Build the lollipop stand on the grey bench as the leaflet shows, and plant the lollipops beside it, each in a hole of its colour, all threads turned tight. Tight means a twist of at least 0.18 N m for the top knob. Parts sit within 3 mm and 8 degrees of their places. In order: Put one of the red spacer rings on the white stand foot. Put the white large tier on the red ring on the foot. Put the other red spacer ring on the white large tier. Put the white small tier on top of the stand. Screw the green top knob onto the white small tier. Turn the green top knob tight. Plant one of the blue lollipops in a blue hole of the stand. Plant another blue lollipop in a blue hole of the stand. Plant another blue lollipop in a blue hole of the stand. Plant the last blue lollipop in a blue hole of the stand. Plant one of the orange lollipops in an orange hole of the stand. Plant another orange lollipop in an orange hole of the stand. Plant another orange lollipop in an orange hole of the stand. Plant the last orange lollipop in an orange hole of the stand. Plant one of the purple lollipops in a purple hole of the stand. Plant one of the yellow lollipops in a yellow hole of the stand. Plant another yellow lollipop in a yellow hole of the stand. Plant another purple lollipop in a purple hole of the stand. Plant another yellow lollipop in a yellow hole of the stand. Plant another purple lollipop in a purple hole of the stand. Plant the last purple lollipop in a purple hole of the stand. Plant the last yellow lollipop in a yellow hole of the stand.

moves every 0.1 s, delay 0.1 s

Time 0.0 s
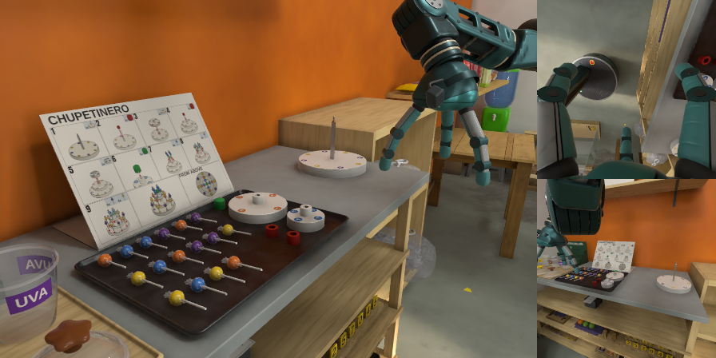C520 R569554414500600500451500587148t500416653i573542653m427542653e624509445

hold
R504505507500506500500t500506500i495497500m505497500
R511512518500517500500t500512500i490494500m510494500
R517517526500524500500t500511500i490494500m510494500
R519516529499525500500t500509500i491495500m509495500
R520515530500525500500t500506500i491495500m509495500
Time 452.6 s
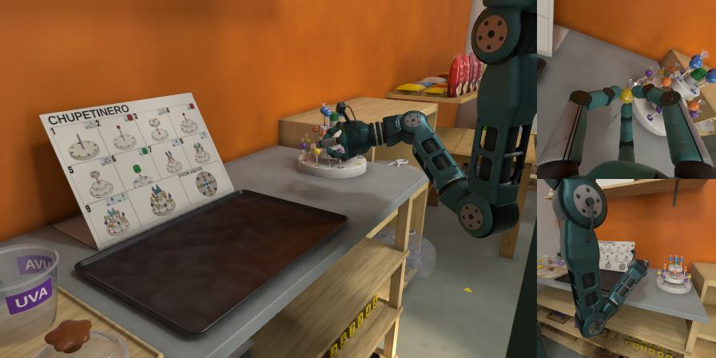C520 R540575529443532576581507558018t500482652i515509652m485508652e610589443

R536499538512511506500i491492495
R536501538512511506500i491492495
R536502538513511507500i491492494
R535505538515511508500i491492494
R532509538516511508500i490492494
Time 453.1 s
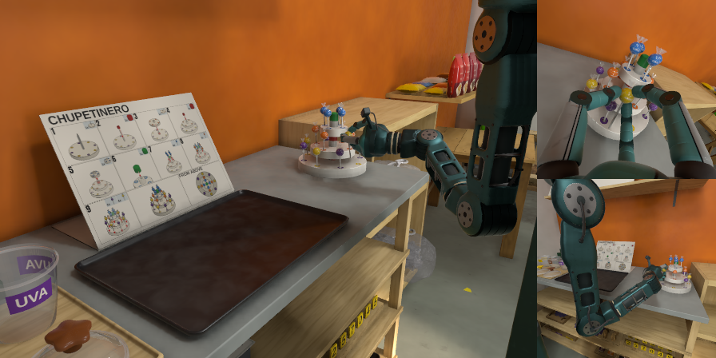C520 R560574550456506590590506544018t500482652i515509652m485508652e609589442

R524514529513509506500i491492495
R514516518509507504500i491492495
R507513508505504502500t500508497i492493496m508495497
R502508501t500507497i494494496m506496497
R500503499i494494496m506496497
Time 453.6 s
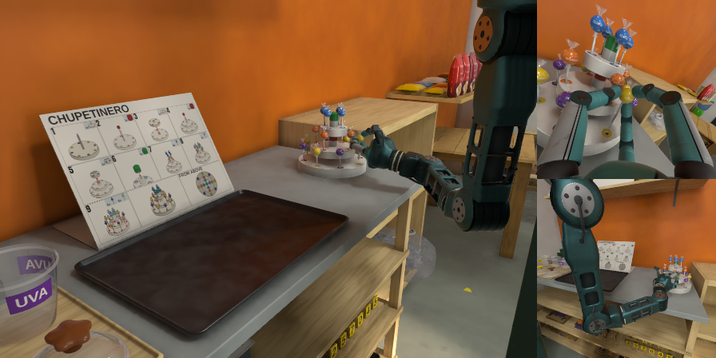C520 R570581561468486594594507534018t500482652i516509652m485509652e608589447

Ri494494496m506496497
R499501500500501500500i494494497
Ri494494497
Ri494494497
Ri493494496
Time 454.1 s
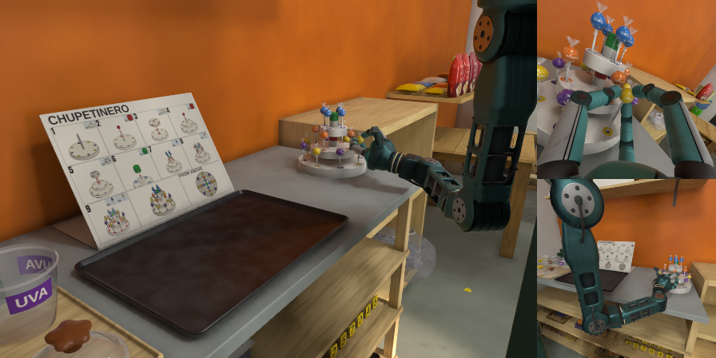C520 R570581561468486594594507533019t500482652i516509652m485509652e608589447

Ri493494496
R500502500i493494497
R501504500i494494497
R501505500i494494497
R500505500i493494496m506496497
R500505500i493494496
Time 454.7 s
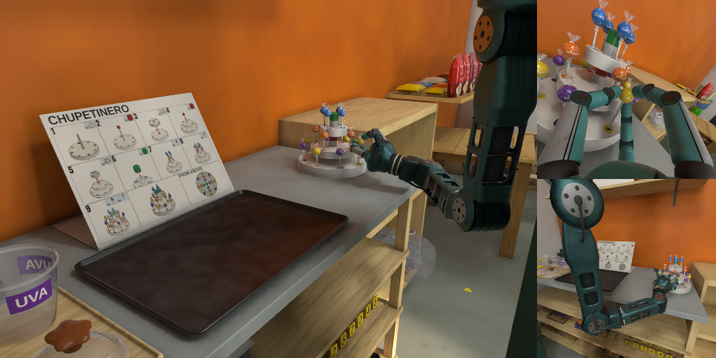C520 R570583561468486594594507533019t500482652i516509652m485509652e608589447

R500506499i493494496m506496497
R500506499i494494496m506496497
R500506500i494494496
R500505500i494494497
R500503500i494494497m506496497
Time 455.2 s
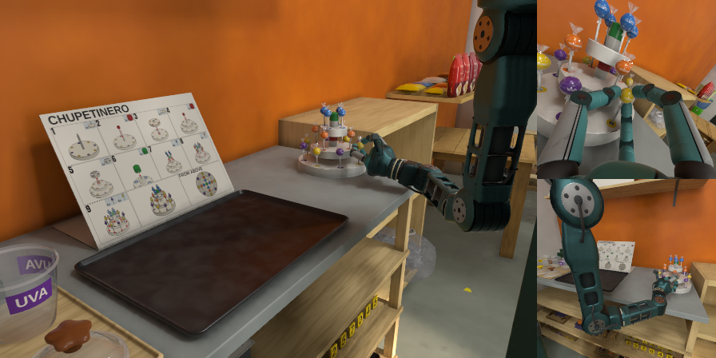C520 R570586561468486594594507533019t500482652i516509652m485509652e608589447

Ri494494497m506496497
Ri494494497m506496497
Ri494494497m506496497
Rt500506497i495495497m505497497
Rt500502499i498498499m502499499
Rt500499500i501500500m499500500
Rt500499500i501501500
Rt500498500i502501500m498501500
Rt500498500i502501500m498501500
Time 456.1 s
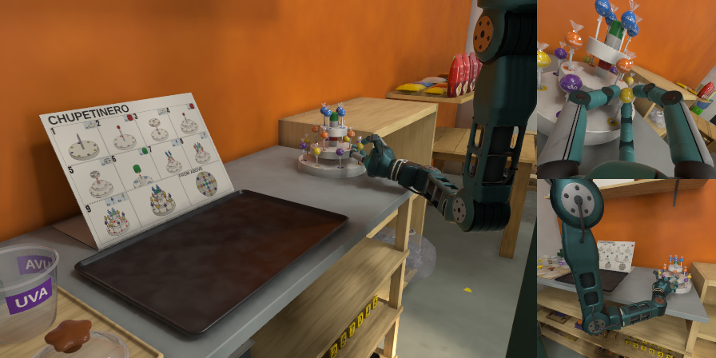C520 R570587561468486594594507533022t500480653i517510652m484509653e608589447

Rt500497500i503502500m497502500
Ri501501500m498501500
hold
hold
hold
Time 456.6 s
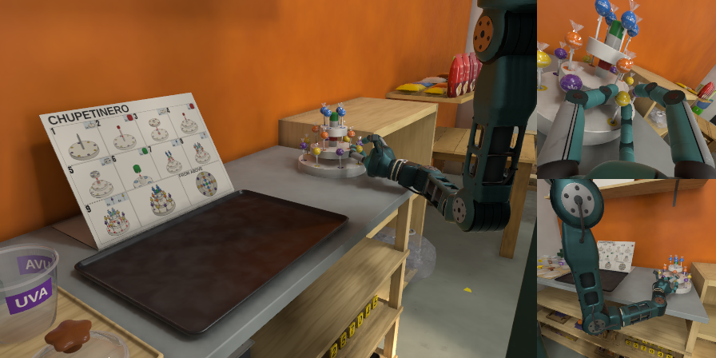C520 R570587561468486594594507533028t500477653i519511652m481511653e608589447

R500503499497499499500
R501507497494499498500t500499500i501501500m498501500
R504505489495500498500t500495500i505503500m494503500
R507500481
R515487476501498500500
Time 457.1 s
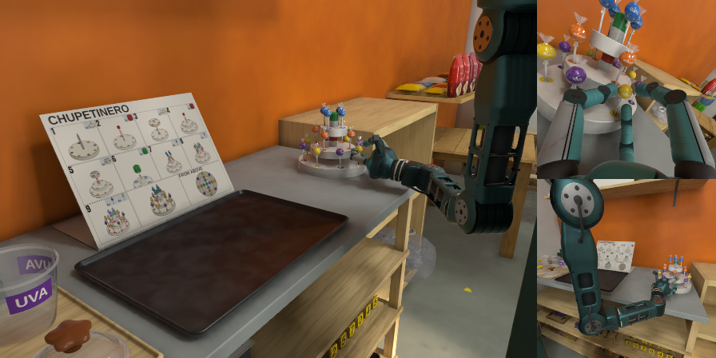C520 R571589558468493594594507533034t500474653i522512652m478513653e609589445

R524475475503496500500
R529468475503495500500
R529466476503496501500
R523468476503500501500
R516473476503503501500
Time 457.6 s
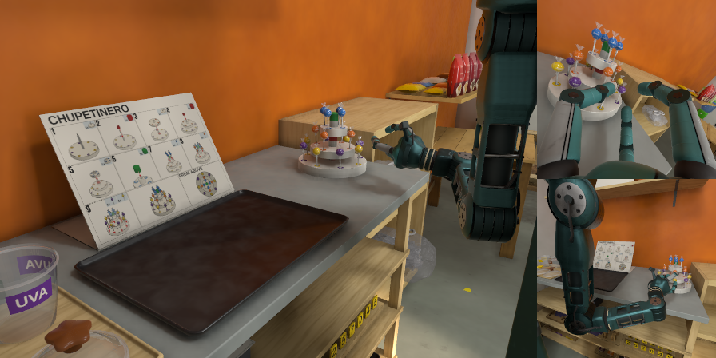C520 R584574544462489592592506539039t500472653i524514652m475514653e606589435

R508480480502505501500
R503487486501505502500
R501494493
hold
hold
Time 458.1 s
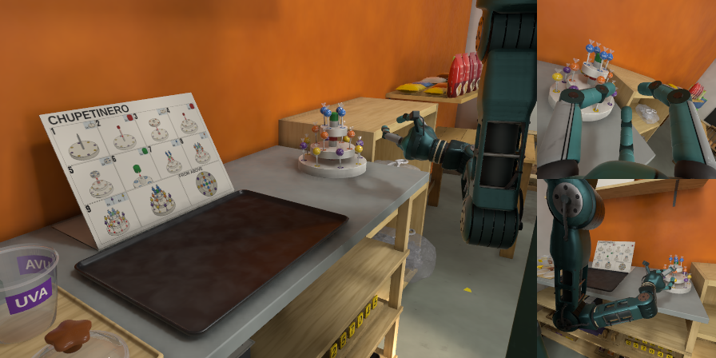C520 R587567536468486594594507533039t500472653i524514652m475514653e602587427

hold
hold
hold
hold
hold
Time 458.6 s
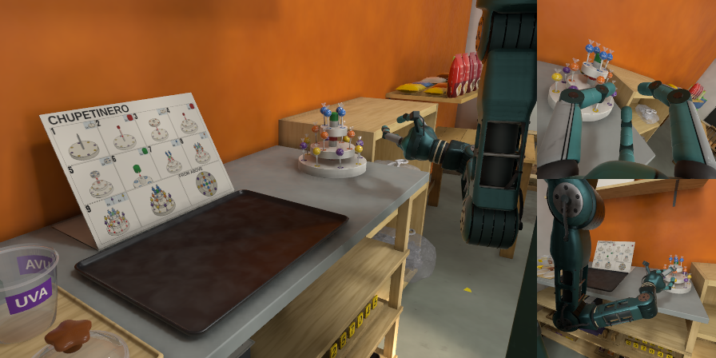C520 R587567536468486594594507533039t500472653i524514652m475514653e602587427

hold
hold
hold
hold
hold
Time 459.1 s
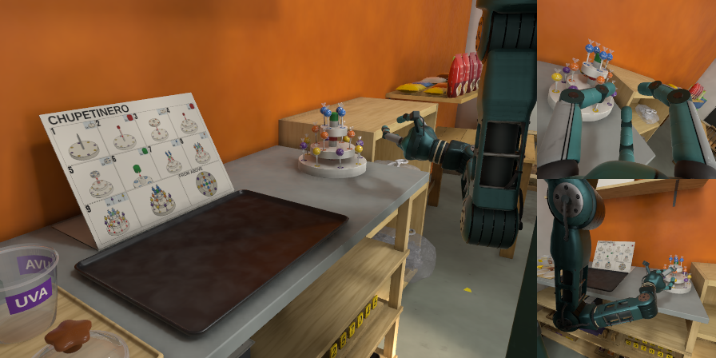C520 R587567536468486594594507533039t500472653i524514652m475514653e602587427

done
